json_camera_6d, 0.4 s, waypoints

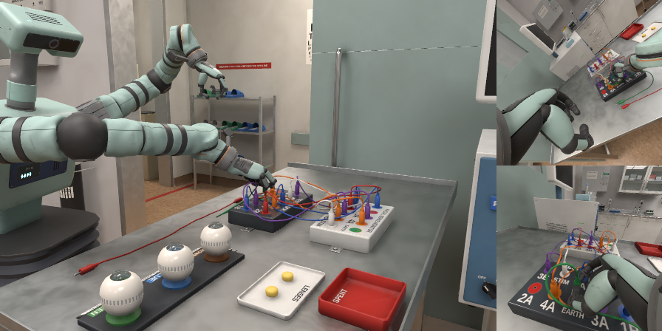R 44 56 992, 42 63 65, 77 13 -62, 1, tips 15 30 90, 16 49 91, 6 38 53. L -104 -192 1139, 0 98 21, -96 -6 28, 11, tips 14 -23 91, 14 -56 92, 5 -36 62. Base. Camera 1194, 0 -98 -21
{"right": {"position": [0.044, 0.056, 0.992], "rotation": [0.480, -0.762, 0.434, 0.772, 0.132, -0.622], "gripper": 0.001, "thumb": [0.015, 0.030, 0.090], "index": [0.016, 0.049, 0.091], "middle": [0.006, 0.038, 0.053]}, "left": {"position": [-0.104, -0.192, 1.139], "rotation": [-0.284, 0.202, -0.937, -0.959, -0.061, 0.277], "gripper": 0.011, "thumb": [0.014, -0.023, 0.091], "index": [0.014, -0.056, 0.092], "middle": [0.005, -0.036, 0.062]}, "base": [0.000, 0.000, 0.000]}

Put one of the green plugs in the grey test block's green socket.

{"right": {"position": [0.043, 0.067, 0.996], "rotation": [0.480, -0.762, 0.434, 0.772, 0.133, -0.622], "gripper": 0.000, "thumb": [0.015, 0.038, 0.086], "index": [0.017, 0.041, 0.086], "middle": [0.006, 0.038, 0.053]}, "left": {"position": [-0.104, -0.193, 1.138], "rotation": [-0.284, 0.202, -0.937, -0.959, -0.062, 0.277], "gripper": 0.011, "thumb": [0.014, -0.022, 0.090], "index": [0.014, -0.056, 0.092], "middle": [0.005, -0.036, 0.061]}, "base": [0.000, 0.000, 0.000]}
